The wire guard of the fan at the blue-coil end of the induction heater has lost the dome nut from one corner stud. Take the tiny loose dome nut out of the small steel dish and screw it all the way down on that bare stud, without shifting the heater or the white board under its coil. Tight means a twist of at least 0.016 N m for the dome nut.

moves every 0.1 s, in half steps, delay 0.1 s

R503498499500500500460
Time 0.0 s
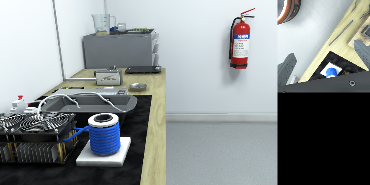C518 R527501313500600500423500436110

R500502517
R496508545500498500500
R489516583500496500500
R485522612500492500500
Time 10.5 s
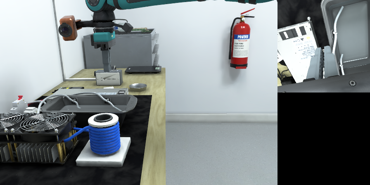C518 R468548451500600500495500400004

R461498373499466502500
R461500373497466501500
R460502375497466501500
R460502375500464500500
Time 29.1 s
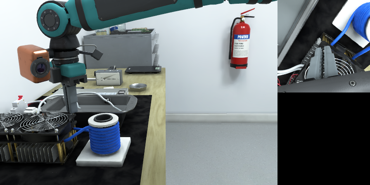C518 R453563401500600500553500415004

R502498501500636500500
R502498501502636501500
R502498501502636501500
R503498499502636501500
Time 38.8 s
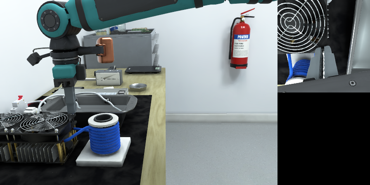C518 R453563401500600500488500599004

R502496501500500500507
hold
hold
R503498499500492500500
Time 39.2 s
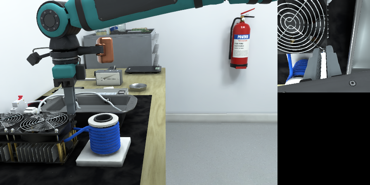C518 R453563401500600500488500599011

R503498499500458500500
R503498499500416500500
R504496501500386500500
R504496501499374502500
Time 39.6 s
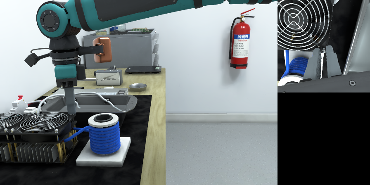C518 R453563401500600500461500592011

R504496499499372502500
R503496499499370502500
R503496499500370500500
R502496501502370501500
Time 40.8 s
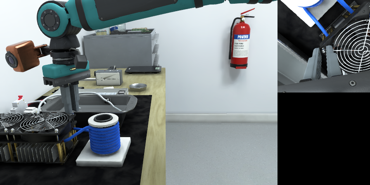C518 R453563401500600500456500410011

R504496499500370500500
R504496499500372500500
R504496501498372499500
R502496501498372499500
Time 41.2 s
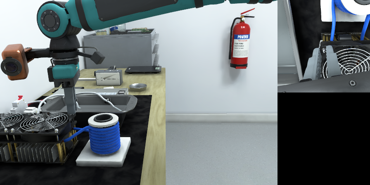C518 R453563401500600501521501402011

R502496501498370499500
R503496499500378500500
R503496499500414500500
R503496499500454500500
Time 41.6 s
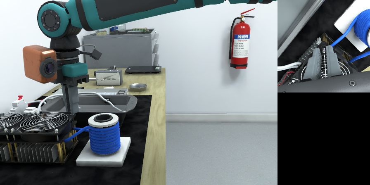C518 R453563401499600500587500450011

hold
R502496501500498500489
hold
hold
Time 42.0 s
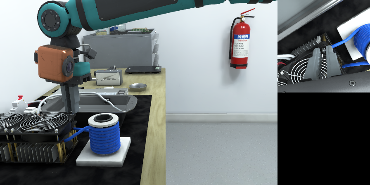C518 R453563401500600500592500461005

R503498499
hold
hold
R503498499500500500511
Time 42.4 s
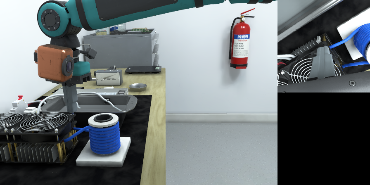C518 R453563401500600500592500461000

hold
hold
hold
hold
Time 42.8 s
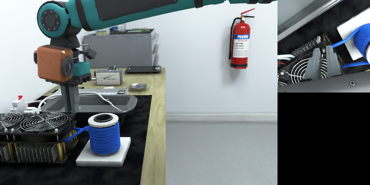C518 R453563401500600500592500461011

R502498501
hold
hold
R503496499500500500489
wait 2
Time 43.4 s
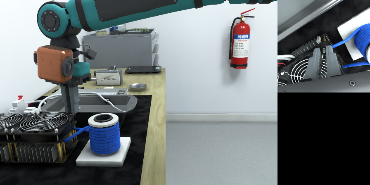C518 R453563401500600500592500461005

hold
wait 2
R504496499500516500500
R504496499500532500500
R504496499500544500500
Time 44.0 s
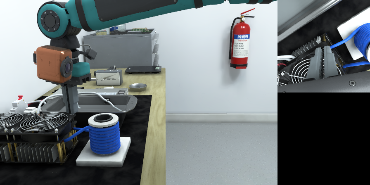C518 R453563401500600500589500454004

R503496499498546499500
R503496499498548499500
R503496499500548500500
R503496499499548502500
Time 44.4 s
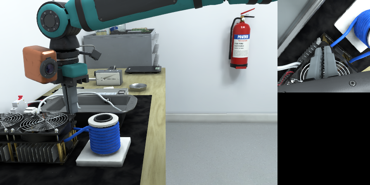C518 R453563401500600500575500434004

R503496499499544502500
R503496499499536502500
R503496499500526500500
R503496499500520500500
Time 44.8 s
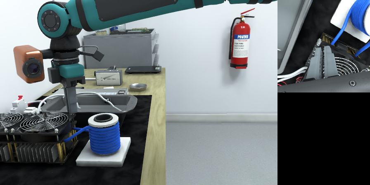C518 R453563401500600500556500417004

R503496499500516500500
R503496499500516500500
R503496499500516500500
R503496499500526500500
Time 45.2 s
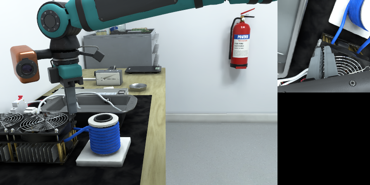C518 R453563401500600500548500412004

R503496499500536500500
R503496499499544502500
R503496499499546502500
R503496499499546502500
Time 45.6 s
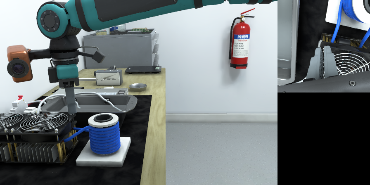C518 R453563401499600500526500403004

R503496499500546500500
R503496499500536500500
R503496499500526500500
R503496499500518500500
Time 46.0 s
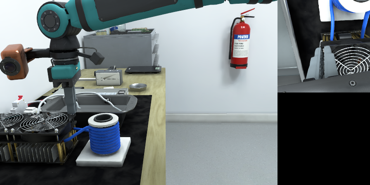C518 R453563401500600500503500400004

R503496499500516500500
R503496499498516499500
R503496499497518501500
R503496499499526502500
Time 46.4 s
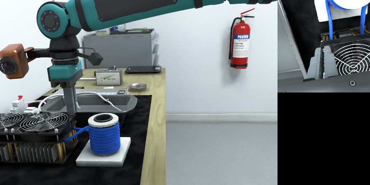C518 R453563401500600500493500400004

R503496499500536500500
R503496499500544500500
R503496499500546500500
R503496499499546502500
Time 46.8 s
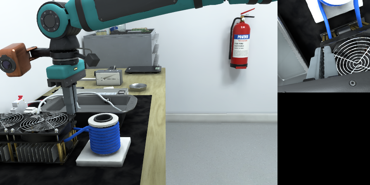C518 R453563401500600500470500405004

R503496499500546500500
R503496499500546500500
R503496499500548500500
R503496499500548500500
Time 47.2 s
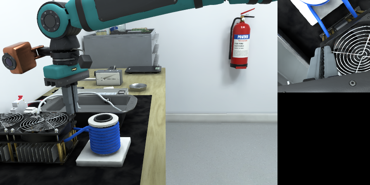C518 R453563401500600500445500416004

R503496499500546500500
R503496499500536500500
R503496499500526500500
R503496499500518500500
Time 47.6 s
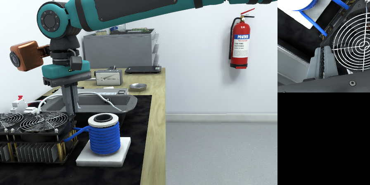C518 R453563401500600500429500430004

R503496499500516500500
R503496499499514502500
R503496499499516502500
R503496499500526500500
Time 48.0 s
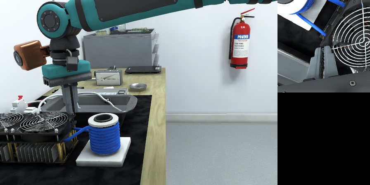C518 R453563401499600500421500438004

R503496499500536500500
R503496499500544500500
R503496499500546500500
R503496499500548500500
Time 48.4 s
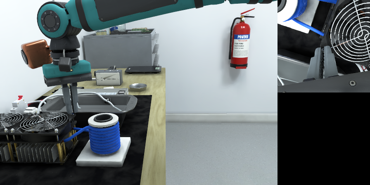C518 R453563401500600500409500458004

R503496499500546500500
R503496499499536502500
R503496499500526500500
R503496499498518499500
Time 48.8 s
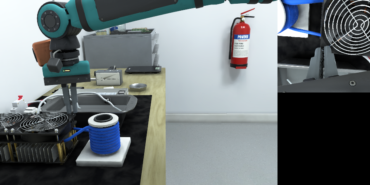C518 R453563401499600500402499480004

R503496499498516499500
R503496499500516500500
R504496499500518500500
R503496499500526500500
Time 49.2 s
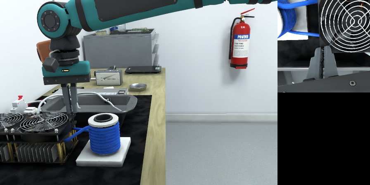C518 R453563401500600500401500488004

R503496499499536502500
R503496499500544500500
R503496499500544500500
R503496499500536500500
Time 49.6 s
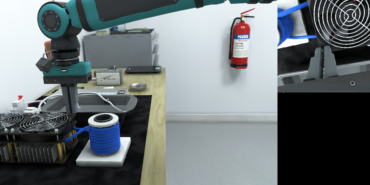C518 R453563401500600500401500513004

R503496499500526500500
R504496499500518500500
R503496499498516499500
R504496499498516499500
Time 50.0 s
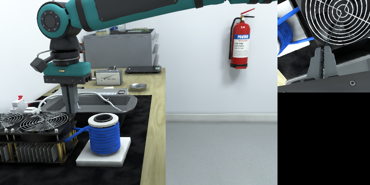C518 R453563401500600500403500526004

R503496499500518500500
R503496499500526500500
R503496499500534500500
R503496499500498500500
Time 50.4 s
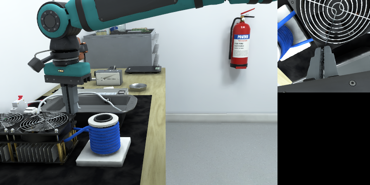C518 R453563401500600500408500539004

hold
hold
hold
hold
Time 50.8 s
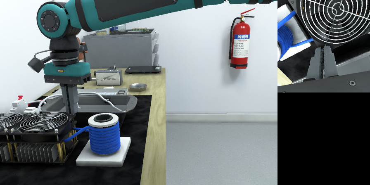C518 R453563401500600500406500534004

R502496501500516500500
R502496501500530500500
R502496501500530500500
hold
